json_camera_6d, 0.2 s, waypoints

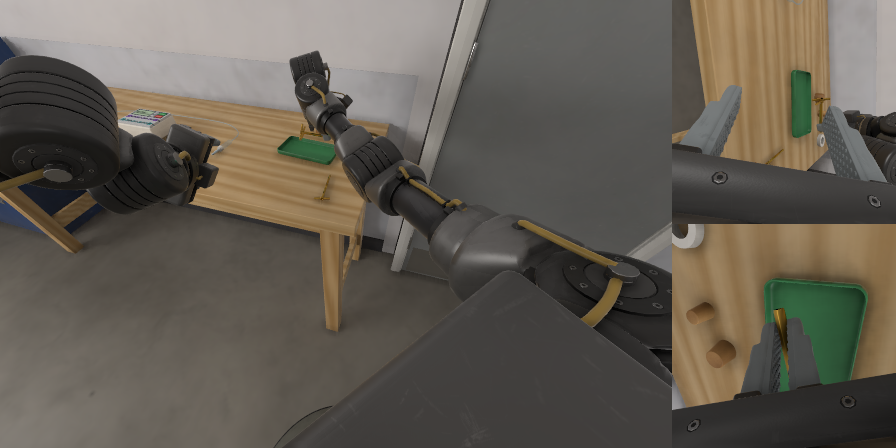R -27 -274 803, 18 40 90, -13 91 -38, 8. L -243 -117 489, -12 -30 95, 44 -87 -22, 68. Camera 473, 0 -68 -73
{"right": {"position": [-0.027, -0.274, 0.803], "rotation": [0.975, 0.049, -0.217, -0.131, 0.914, -0.383], "gripper": 0.008}, "left": {"position": [-0.243, -0.117, 0.489], "rotation": [-0.891, -0.390, -0.232, 0.439, -0.871, -0.222], "gripper": 0.068}}

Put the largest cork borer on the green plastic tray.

{"right": {"position": [-0.029, -0.257, 0.821], "rotation": [0.974, 0.045, -0.223, -0.128, 0.918, -0.375], "gripper": 0.000}, "left": {"position": [-0.243, -0.117, 0.489], "rotation": [-0.891, -0.390, -0.232, 0.439, -0.871, -0.222], "gripper": 0.068}}
